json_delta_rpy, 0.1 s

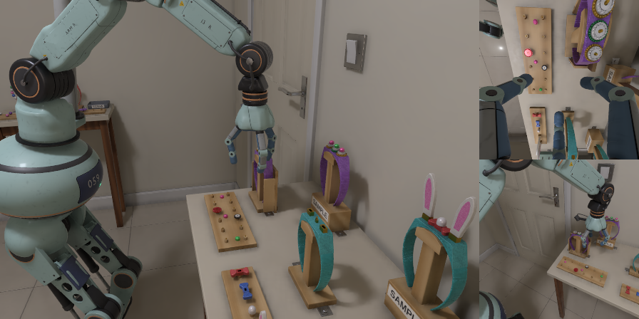R 560 -99 180, 1 1 -100, 98 -18 1, 81, tips 0 -55 147, 40 23 146, -39 22 145. Base. Camera 596 -917 526, -8 92 -39, 100 9 -1

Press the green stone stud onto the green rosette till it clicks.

{"arm": {"position": {"x": -3.1, "y": -8.2, "z": -7.1}, "rotation": {"roll": -0.2, "pitch": 0.1, "yaw": 0.3}, "grip": 0.44, "thumb": {"thumb_x": 0.0, "thumb_y": 3.0, "thumb_z": 0.0}, "index": {"index_x": -3.7, "index_y": -2.4, "index_z": -4.4}, "middle": {"middle_x": 3.9, "middle_y": -2.0, "middle_z": -3.8}}}
